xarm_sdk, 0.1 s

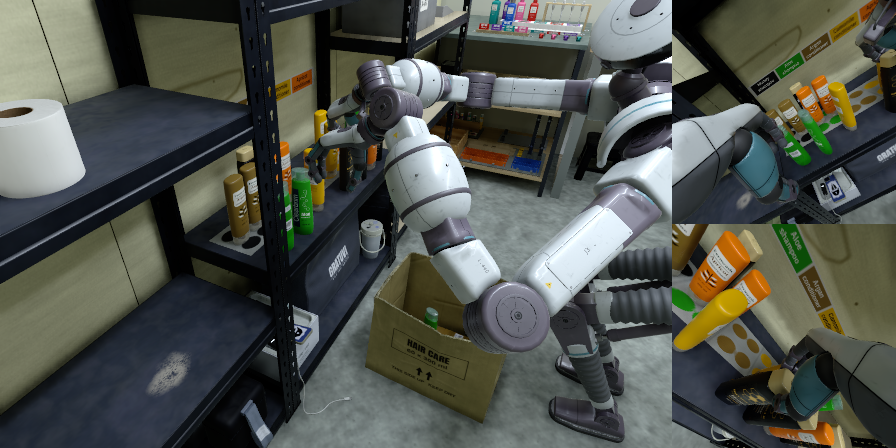R 930 12 798, 0 -43 -90, 100 -1 1, 31, tips 22 33 153, 30 84 155, 6 84 154. L 782 379 845, 15 0 -99, -99 1 -15, 60, tips 21 -17 153, 30 -98 154, 6 -98 154. Base. Camera 350 1212 1339, 38 -74 -55, -89 -46 0
right.set_servo_cartesian([930.0, 12.3, 797.6, 179.7, 25.3, 89.2])
right.set_gripper_position(219)
right.move_thumb(21.9, 32.5, 153.1)
right.move_index(30.5, 83.7, 154.8)
right.move_middle(6.4, 83.5, 154.3)
left.set_servo_cartesian([781.8, 379.3, 844.9, -171.2, -0.2, -90.4])
left.set_gripper_position(431)
left.move_thumb(21.1, -17.5, 153.0)
left.move_index(29.7, -98.1, 154.5)
left.move_middle(5.9, -98.2, 154.2)
base.move(0.0, 0.0, 0.0)

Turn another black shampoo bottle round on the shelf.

right.set_servo_cartesian([928.8, 11.0, 789.5, 179.7, 24.6, 89.7])
right.set_gripper_position(113)
right.move_thumb(23.9, 58.6, 145.1)
right.move_index(29.2, 63.5, 148.7)
right.move_middle(5.9, 74.4, 151.2)
left.set_servo_cartesian([781.6, 379.2, 845.1, -171.2, -0.1, -90.4])
left.move_thumb(21.0, -17.4, 152.9)
left.move_middle(5.9, -98.2, 154.0)
